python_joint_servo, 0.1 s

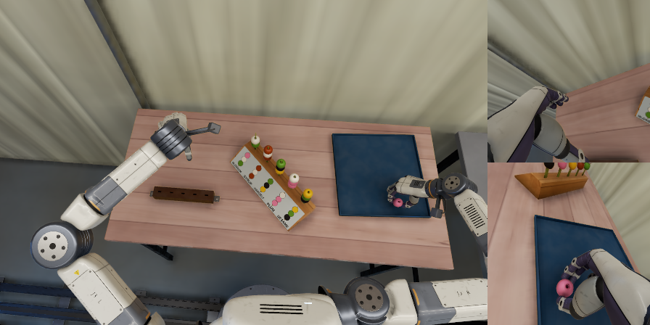R joints 73 105 -97 92 129 -57 -68, 329 -566 39, -14 4 -99, 77 63 -9, 25, tips 15 23 124, 24 64 126, 6 63 126, -10 40 65, -21 39 59. L joints 109 31 -89 93 -106 82 -116, 615 91 306, 0 0 -100, -100 0 0, 96, tips 15 12 123, 21 -106 124, 4 -106 125, -13 -107 122, -28 -104 102. Torso joints 645. Base. Camera 128 25 1151, 40 -9 -91, -25 -97 -2
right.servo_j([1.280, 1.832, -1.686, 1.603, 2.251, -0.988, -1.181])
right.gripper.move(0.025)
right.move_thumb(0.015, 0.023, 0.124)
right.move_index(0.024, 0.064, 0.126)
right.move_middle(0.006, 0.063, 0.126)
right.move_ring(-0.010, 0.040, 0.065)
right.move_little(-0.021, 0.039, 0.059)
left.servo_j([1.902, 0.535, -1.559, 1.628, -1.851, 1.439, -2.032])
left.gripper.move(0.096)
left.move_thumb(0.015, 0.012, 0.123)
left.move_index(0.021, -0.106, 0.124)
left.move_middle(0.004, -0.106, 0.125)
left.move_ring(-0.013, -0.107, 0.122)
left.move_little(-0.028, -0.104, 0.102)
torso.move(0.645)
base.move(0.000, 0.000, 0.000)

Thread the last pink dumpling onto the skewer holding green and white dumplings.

right.servo_j([1.282, 1.801, -1.605, 1.662, 2.190, -1.032, -1.094])
right.gripper.move(0.009)
right.move_thumb(0.016, 0.031, 0.123)
right.move_index(0.023, 0.063, 0.125)
right.move_middle(0.006, 0.059, 0.125)
right.move_ring(-0.010, 0.040, 0.063)
right.move_little(-0.021, 0.039, 0.057)
left.servo_j([1.902, 0.535, -1.559, 1.626, -1.851, 1.438, -2.033])
